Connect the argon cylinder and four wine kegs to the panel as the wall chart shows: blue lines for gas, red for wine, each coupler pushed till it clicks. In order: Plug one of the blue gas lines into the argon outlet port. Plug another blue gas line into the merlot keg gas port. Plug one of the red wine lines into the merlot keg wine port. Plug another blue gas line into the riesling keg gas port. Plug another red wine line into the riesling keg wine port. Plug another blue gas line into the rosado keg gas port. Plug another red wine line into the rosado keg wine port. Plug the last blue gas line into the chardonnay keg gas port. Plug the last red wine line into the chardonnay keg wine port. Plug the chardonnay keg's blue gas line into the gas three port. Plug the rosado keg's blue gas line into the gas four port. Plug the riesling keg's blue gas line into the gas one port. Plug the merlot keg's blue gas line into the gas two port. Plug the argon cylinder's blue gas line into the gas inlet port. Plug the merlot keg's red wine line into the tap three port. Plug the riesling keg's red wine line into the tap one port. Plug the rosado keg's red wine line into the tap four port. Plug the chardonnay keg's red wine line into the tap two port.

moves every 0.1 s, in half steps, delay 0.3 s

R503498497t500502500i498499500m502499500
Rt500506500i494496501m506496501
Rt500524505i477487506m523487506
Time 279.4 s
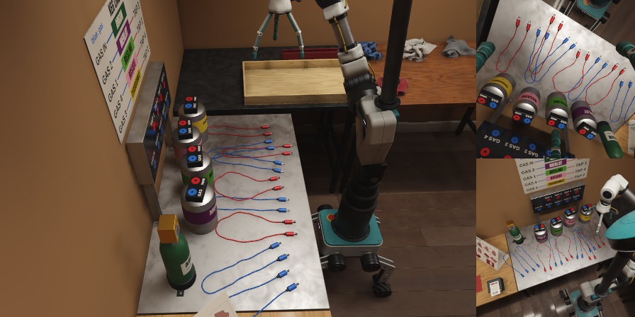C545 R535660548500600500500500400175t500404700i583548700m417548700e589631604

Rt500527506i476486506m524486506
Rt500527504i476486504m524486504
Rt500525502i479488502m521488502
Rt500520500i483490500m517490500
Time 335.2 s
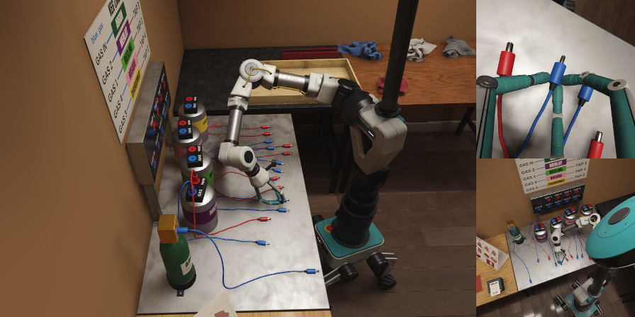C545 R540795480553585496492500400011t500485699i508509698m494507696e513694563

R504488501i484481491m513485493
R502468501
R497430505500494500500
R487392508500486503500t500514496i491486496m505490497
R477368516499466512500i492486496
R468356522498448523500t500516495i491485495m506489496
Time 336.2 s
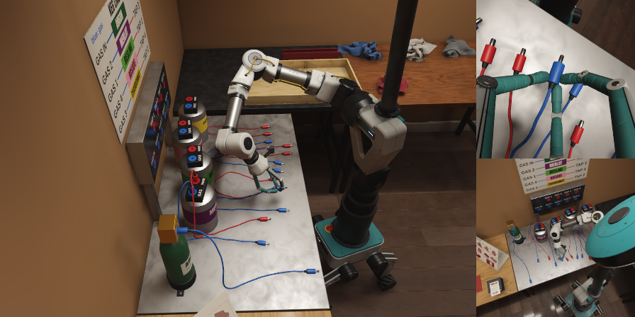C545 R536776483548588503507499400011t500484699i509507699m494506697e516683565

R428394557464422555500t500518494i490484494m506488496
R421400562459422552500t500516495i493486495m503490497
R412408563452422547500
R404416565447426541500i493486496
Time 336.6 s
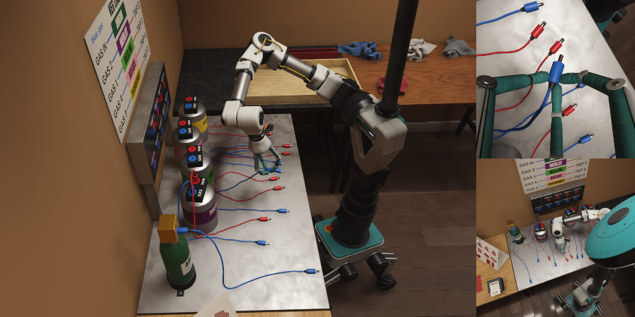C545 R523754492515599505552497415011t500483699i509507699m494505697e526667578

R395426563443436536500i494486496
R388432563441450532500
R380440558439470528500
R375446550437488527500
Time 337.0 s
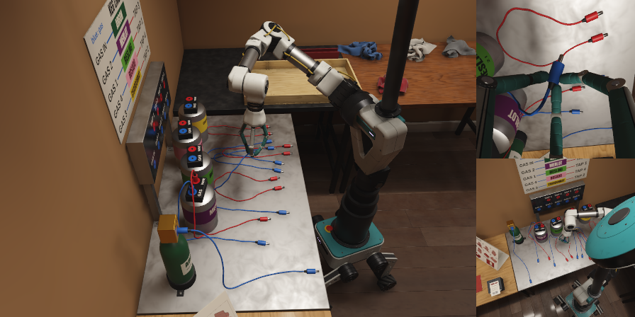C545 R507740500492597479583495445011t500483699i510507699m494505697e536676604

R370456536434498525500e553582571
R366466521435504523500t500518494i492486495m504488496
R363478494439506521500t500520493i490484494m506487495
R364490468447508519500t500521493i488482493m509485494
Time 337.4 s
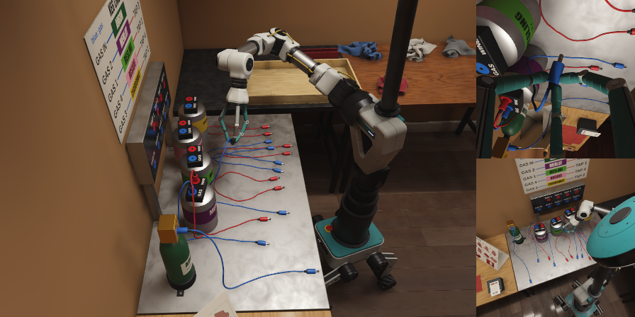C545 R488730507485583446592492462011t500483699i510506699m494505697e546692620

R385502442461506514500t500522492i487482492m509484493
R412510427
R445510428i487482492
R470508442495502504500
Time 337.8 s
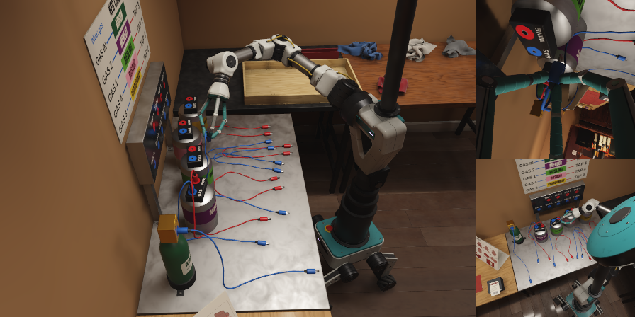C545 R468725505477562425593490463011t500483699i510506699m494505697e546698622

R488504465t500517495i493487496m501490498
hold
hold
Rt500518494m502489497
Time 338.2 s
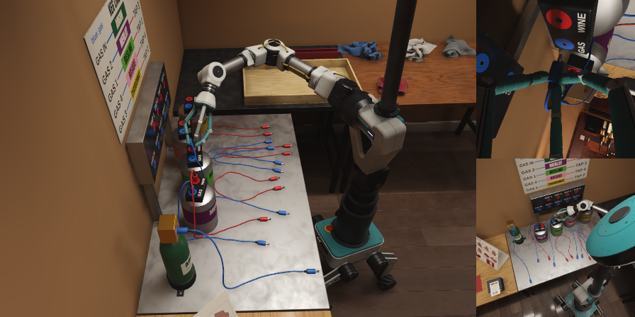C545 R456726494474553420592490463011t500483699i510506699m495504696e538699615

hold
hold
R504506498501502498500
R504514498500504497500
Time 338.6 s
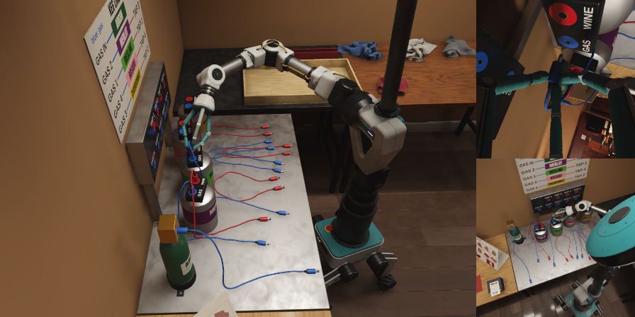C545 R455727492473553419592490463011t500483700i510506699m494504697e537699614

R506520499501504496500
R506524499
R506520499
R504516498
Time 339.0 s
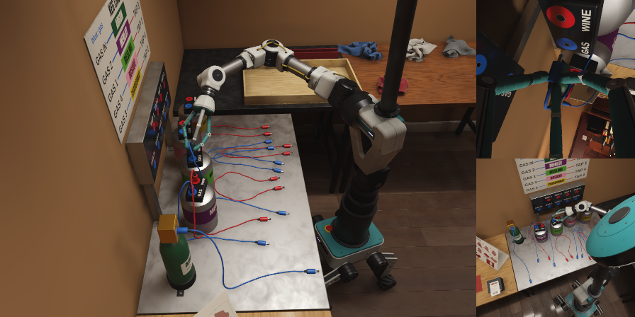C545 R455729492472553420592489461011t500483700i510506699m494504697e537699614

R504516498
R504518498
R504514498501500498500
Ri493486495m505489496
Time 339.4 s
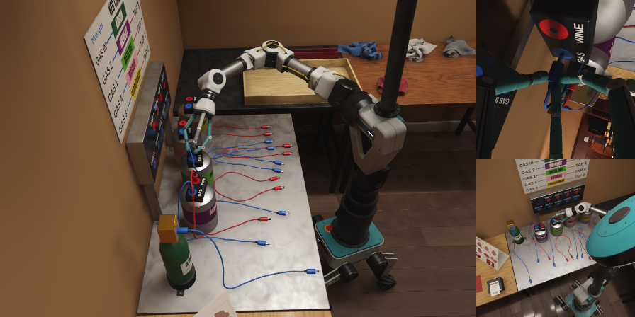C545 R455732492472553420591489461011t500483700i510506699m494504697e537700614

Rt500520493i491485494m507487495
Rt500522492i489483493m510485494
Rt500523492i489482493m511485493
hold
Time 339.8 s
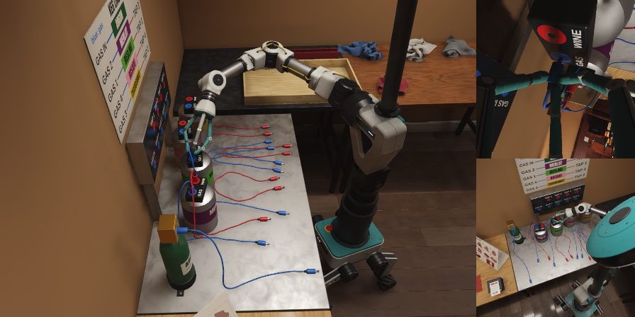C545 R455733493472553420591488461011t500483699i509506699m493504697e537701614

Rt500529488i485479490m515482490
R504510498504500498500t500533486i479476487m520479487e496492495
R502516497508500496500t500532487i478475486m521479487e494488491
R502524497511500495500i479474486
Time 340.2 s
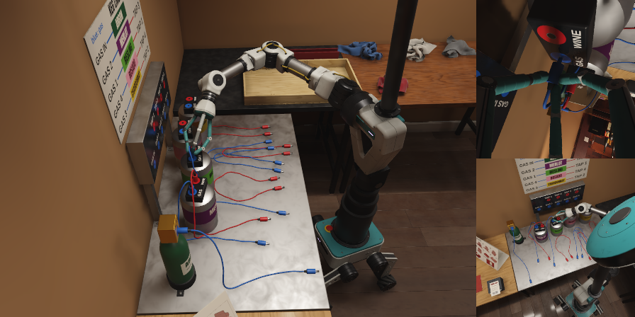C545 R455733493472554420591488461011t500483699i509506699m493504697e537701614

R502532497512500494500
R501534498510500492500
R503540500509498494500i481474487m520478487
R504542498t500531488i470480483m528484485
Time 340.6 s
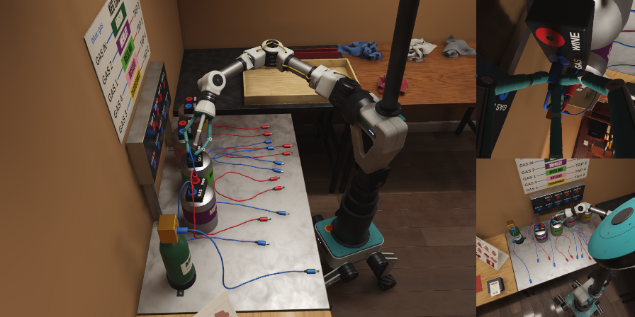C545 R455734492473556422591488460010t500484699i508506698m494504697e537699613

R504542498
hold
hold
hold
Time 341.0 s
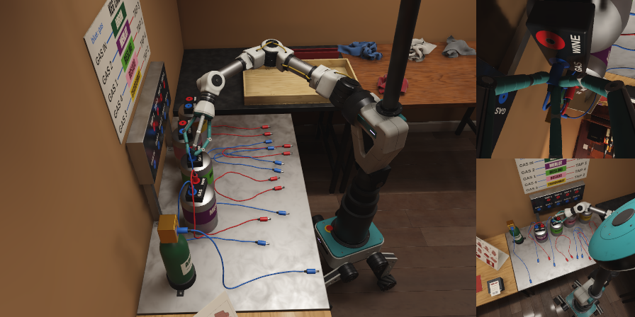C545 R455736493474558423591489460010t500485698i504508698m492506696e536698612

hold
hold
R505514493502500497500t500522492i479483488m522486490
R503498499500500500500t500507498i493494497m508495498
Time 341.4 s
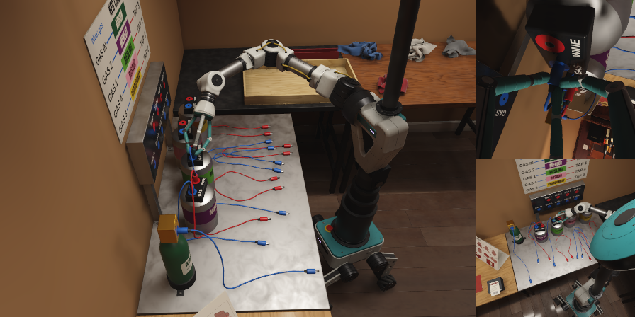C545 R455736494474558423591489460010t500485698i504509698m492506696e536698612

R502492501t500499500i501500500m500500501
R502490497t500499500i501500500m499500500
Rt500499500i502500500m497501500
Rt500498500i502501500
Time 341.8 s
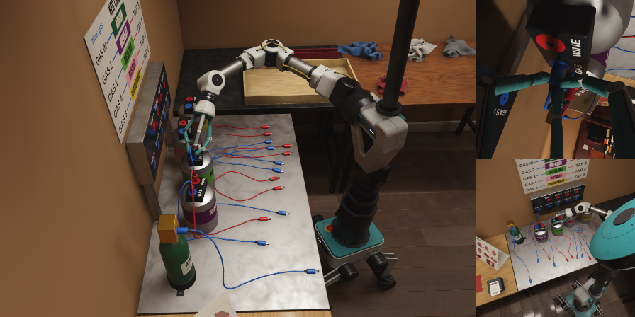C545 R455736494473558423591489460011t500484698i504510698m493507696e536698613

Rt500494500i509503500m493503501
Rt500492501i513504501m490504502
Rt500495501i512502501m491504502
Rt500498501i507500501m494503502
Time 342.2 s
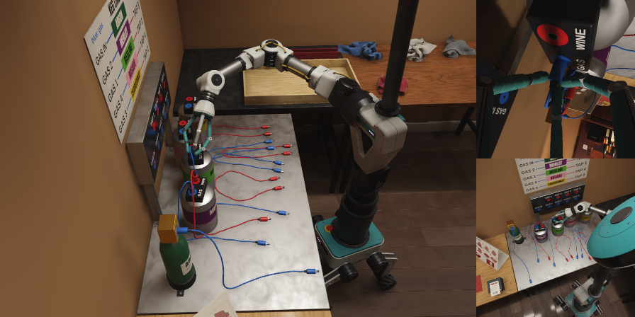C545 R455735493474558423591489460019t500481698i509511698m489508697e537698613

R504496501t500499500i504500501
R509490511
R517480524i501500500m499500500
R544466545503502495500
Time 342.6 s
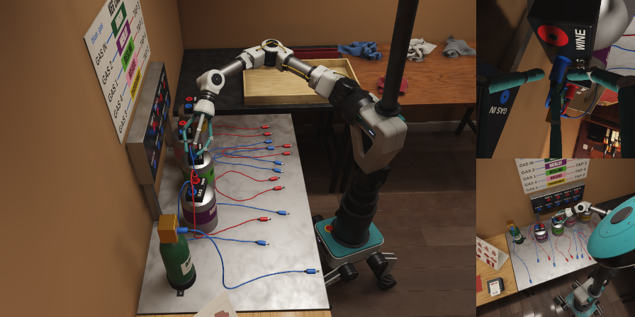C545 R455735494474558423591488460035t500475699i520513699m480512699e537698613

R575456560506502487500
R608462555516504470500
R631476543526508452500
R643498519536512437500e508460499
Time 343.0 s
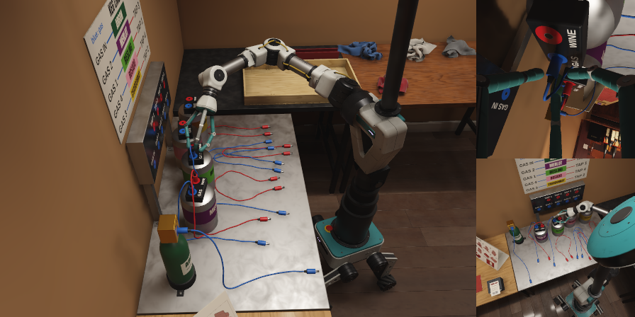C545 R460731500474560424590487459037t500475699i522513699m479512699e542698618

R647518502542516432500e490450479
R646536487547518433500
R643548480550520435500
R638562474553522437500
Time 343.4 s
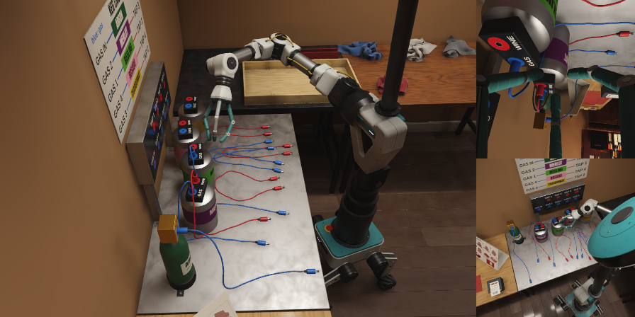C545 R482731505490576435581468451037t500475699i522513699m478512699e545693620

R630572467557524440500
R624584462560524445500e440450407
R618594460563524449500e435458394
R610604462565526452500e432466377
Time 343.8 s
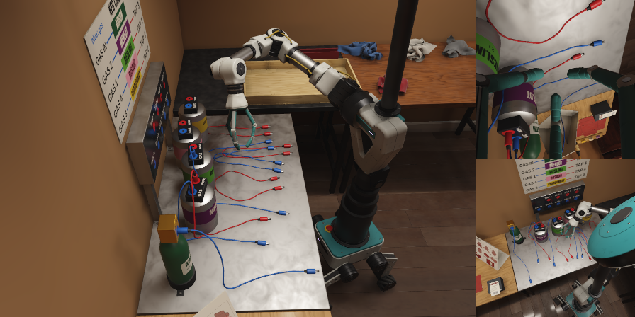C545 R506741503514590458561459432037t500475699i522513699m478512699e539684611

R600614462567526456500e426492365
R586626465568526462500e421524358
R572636467566524468500e425550353
R554632474553518476500e441558378
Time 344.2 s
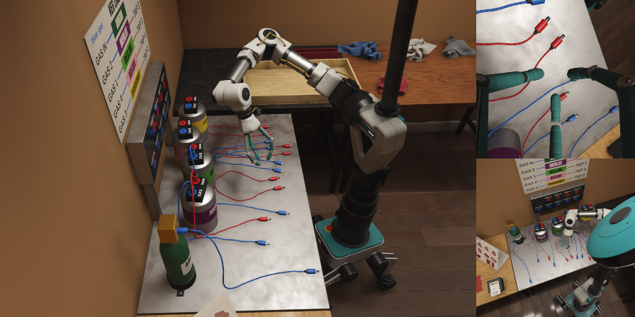C545 R523755499533593484542470414037t500475699i522513699m478512699e530679597

R540622481536512484500e457556407
R524594490e474546446
R515566496508504498500e485536473
R508538498
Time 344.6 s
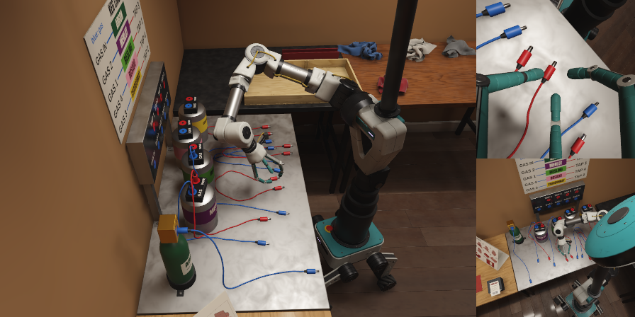C545 R535778496550586511527497404037t500475699i522513699m478512699e517685570

hold
hold
hold
hold
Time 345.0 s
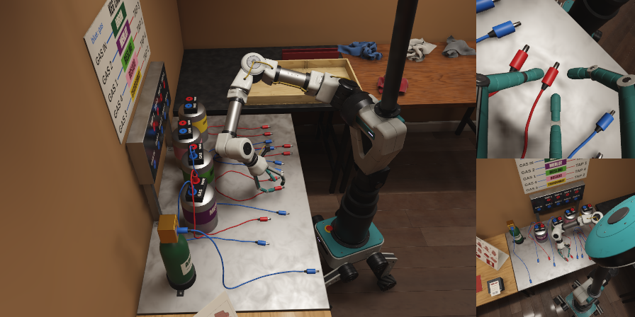C545 R537787495551585514525500403037t500475699i522513699m478512699e515689566

R501506498500504500500t500502500i498499500m502499500
R501514498500506500500t500503499i496497499m505497499
R501526498500508500500t500510497i487492496m514492496
R501532498500508500500t500502500i497498500m503498500
R503532500t500497502i504503502m495503502
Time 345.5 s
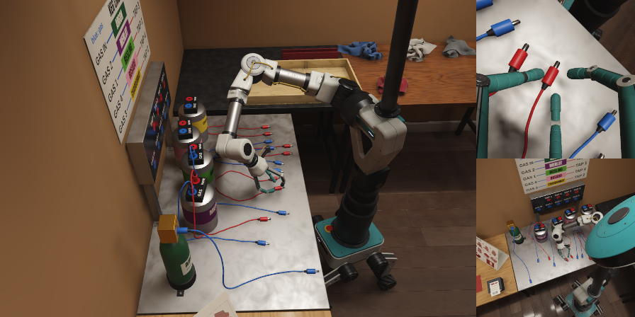C545 R537788495551585513524500403033t500476699i520512699m481511699e515690567

R503526500500504500500e495532507
Ri504502501e497524508
hold
Rm494503502
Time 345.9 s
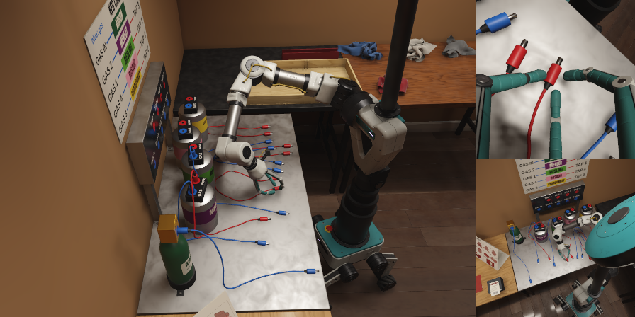C545 R537793495552585511521500402029t500478699i518511699m483510699e514692567

Rm492503502
Rm491503503
Rm490504503
Rt500503500i497498500m495501503
R503506500t500509500i492496500m502497502
Rt500503499i497498499m499499501
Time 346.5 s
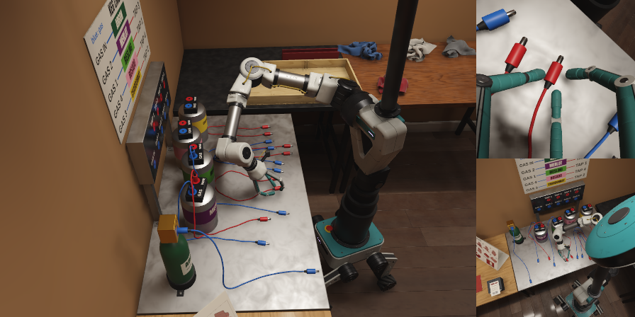C545 R537794495552585510520500402029t500477700i520511700m485510697e514695568

R504508501t500509497i489494496m507494498
R504508501t500515494i481489492m515490494
Rt500519493i476486490m520487491
R504506501t500519494i482485492m517488492
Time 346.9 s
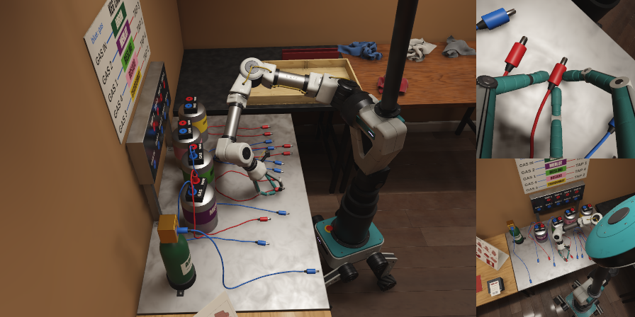C545 R537794495552585510520500402019t500483699i515509699m490508697e514695567

Ri487484493
Rt500518494i489483493m515487493
hold
hold
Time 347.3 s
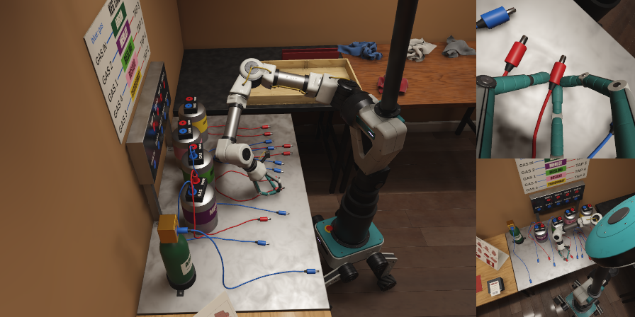C545 R537795495552585510520500402010t500485698i506509697m494506696e514696567

R504488501i489482493m513487493
R503468502
R497430505500496500500
R489394509499488502500t500513496i496487497m505491497
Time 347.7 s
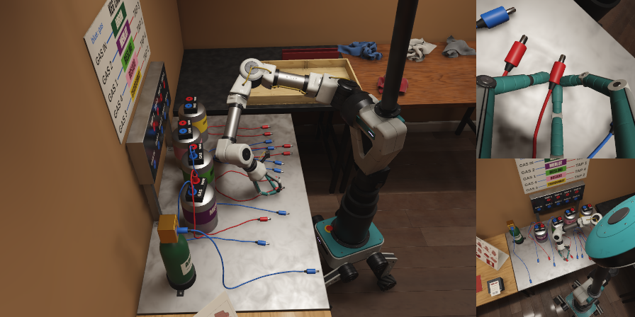C545 R537795495552585510520500402010t500485698i507508697m495506696e514696567

R479368517495474511500i497486497m504491497
R470356525491458523500t500514496
R462358534485446536500t500518494i493486495m506489496e541406543
R458366544477440547500t500520493i490485494m508487495e554410569
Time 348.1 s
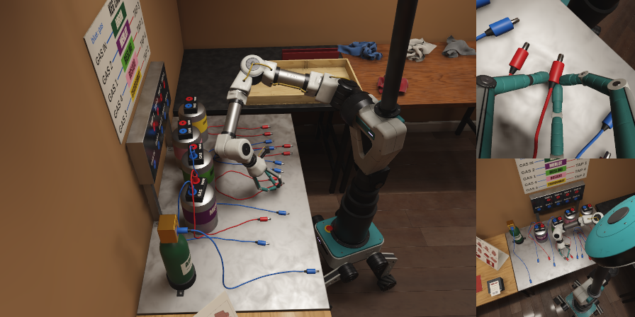C545 R535784496551585512523500403010t500483699i509507698m495506696e516689570

R447376551469438552500t500522492i487483493m509486494
R440384558463438553500t500515496i487493495m507493497
R429394563456438550500
R423400566452438547500
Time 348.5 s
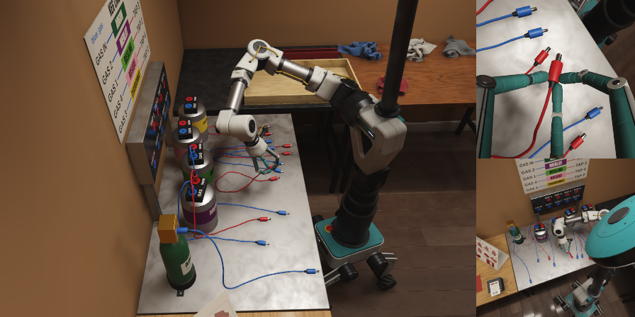C545 R529765501533593515546498411010t500483699i510506698m496505696e521677576

R413410569447438541500m508492496
R406416569445440537500
R397424567443450533500
R392432564441462529500
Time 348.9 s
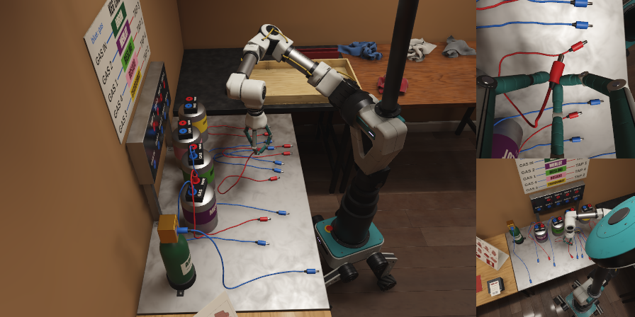C545 R514746511500600495577497436010t500484699i508508698m495506697e537677605

R386440559437478527500
R380446553436492526500i488490494m509491495
R375456542437500524500i489490495m508491496
R370464526437504524500t500515495i487489494m510490495
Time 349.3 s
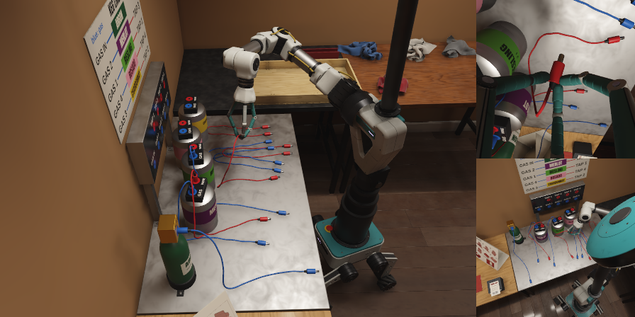C545 R497734519489592461592495461010t500484699i508508698m495507697e549692623

R366478497441506522500t500517494i485488492m513489493e509534511
R367490471447506519500t500519493i482486491m515487492e480518491
R386502443464506514500e457500470
R412510427477504508500i484486492
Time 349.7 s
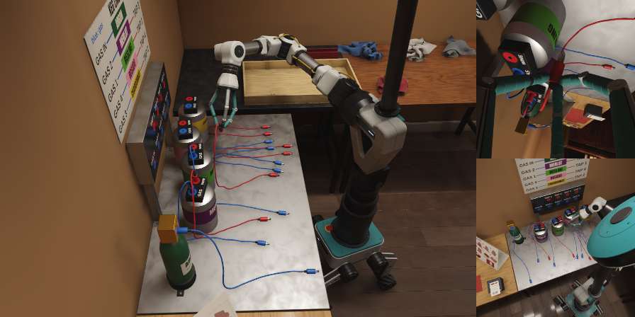C545 R476726524480571432593493465010t500484699i508508698m495506697e555701629

R444510430t500519493
R470508445
R488504468t500513496i491490496m507491496
hold
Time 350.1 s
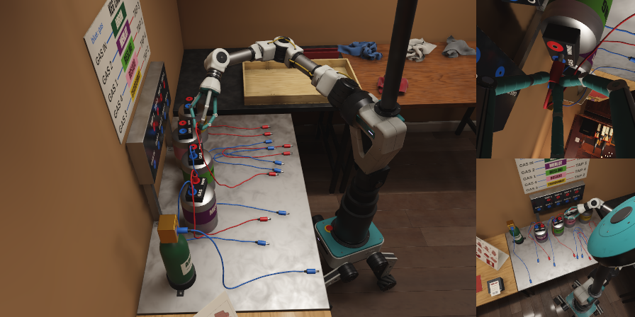C545 R457725515474554420593492464009t500484699i507508697m496506697e547700623

hold
hold
hold
hold
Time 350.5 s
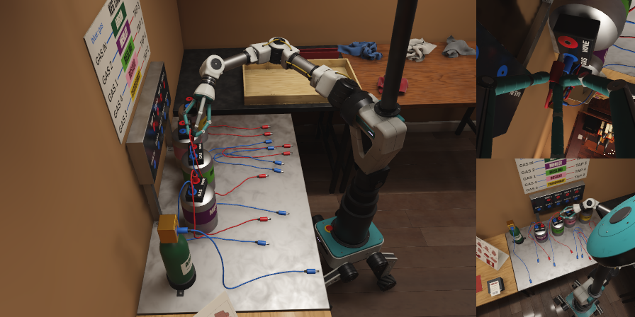C545 R454726509473553419593492464010t500484699i507508698m496506697e545700621

R502498497500502500500
R502504497500504497500
R502512497500506493500
R504520498501508491500
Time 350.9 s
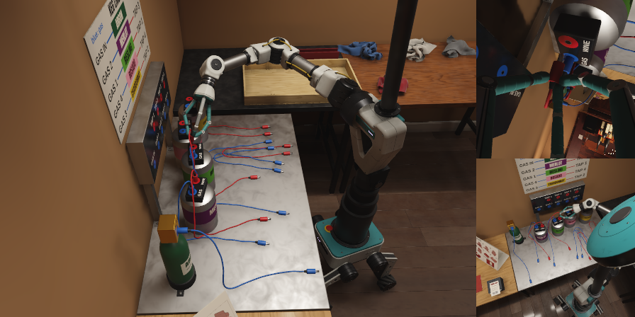C545 R454726509473553419593492464010t500484699i507508698m496506697e545700621

R503522500501506491500
R503520500502504494500
R501516498
R502516497
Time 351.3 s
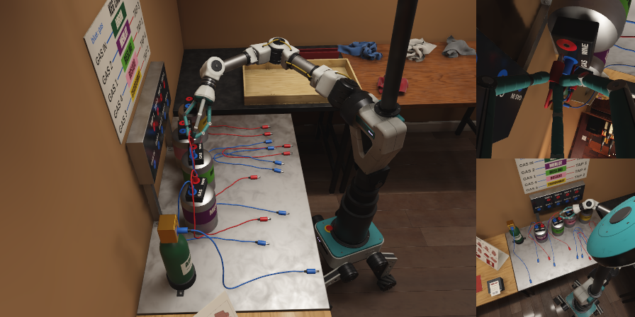C545 R454729509472554420591489461010t500484699i507508698m496506697e545700621

R502518497
R504514498i491489496
Rt500515495i491488495m509490495
R503506500501500498500t500517494i489486494m512488494
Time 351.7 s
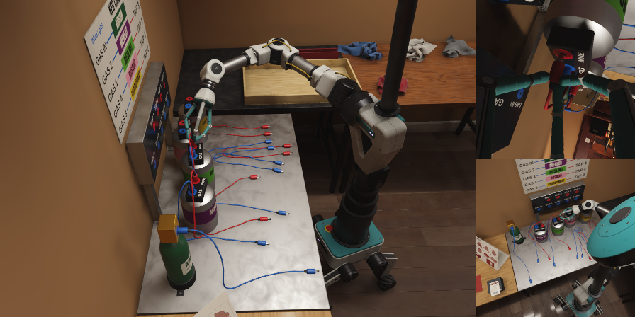C545 R454732509473555421591487460010t500484699i507508698m495506697e545701621

Rt500519493i487485492m515487492
Ri486484492m516486492
hold
Rt500523492i483482490m519484490
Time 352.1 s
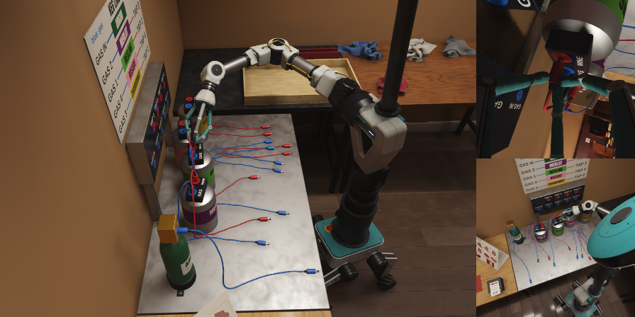C545 R454733509472555421591487459010t500484699i506508697m495506697e545701621

R502510497504500498500t500527489i477478486m525481485
R502514497507500497500t500528488i476478485m526480484
R502522497508500496500i476477485
R502526497508500496500m525480485
R501534498508500496500
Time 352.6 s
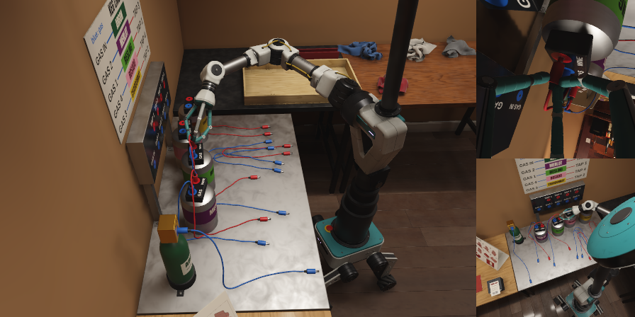C545 R454734509473555421590487459009t500485698i505508697m496506696e544701621

R501538498
R501540498506498495500i475479485m527481485
hold
hold
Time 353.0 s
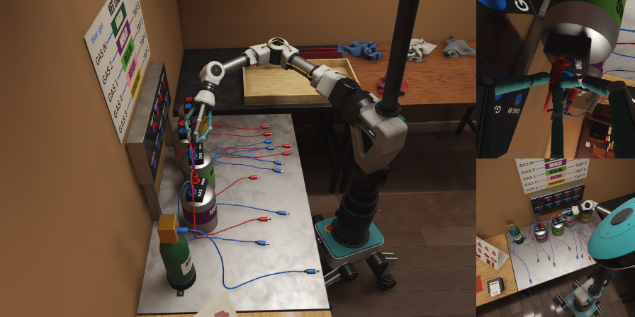C545 R454735509473558423590487459009t500485698i504509697m494507697e543700620

R503530495
R503530495
hold
hold
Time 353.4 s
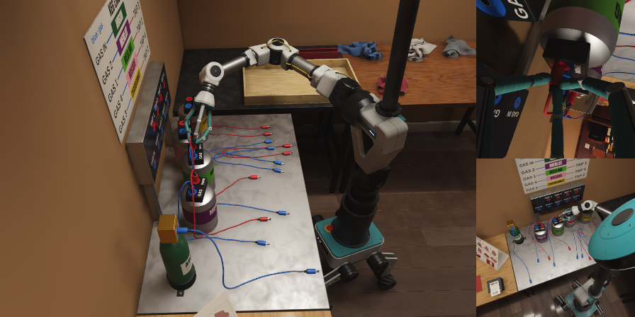C545 R454736510474558423590487459009t500486697i503510697m493507697e543700620

R502512497503500500500t500513496i488489494m515490494
R502496497502500501500t500500501i500500501m500500501
R502490497t500499500i501500500
R504486498500502500500t500499500i501500500m499500500
R510480507t500498499i501500499m499500499
R520472524t500498499i502500499m498500499
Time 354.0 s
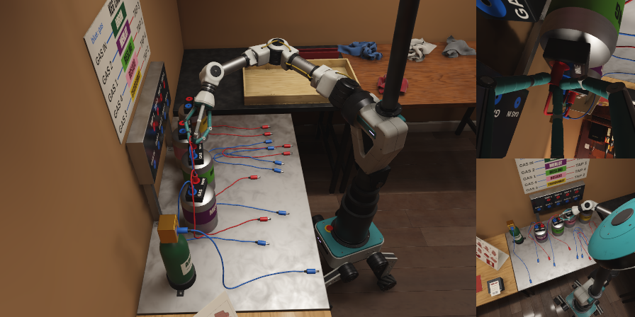C545 R454736510473558423590487459013t500485698i503511698m492509697e543701620

R545460548499502494500t500491501i513504501m490504501
R574456566501504484500i514503502m489504502
R605462570507510461500t500495502i511501502m491502502
R629478563512516440500i506499501
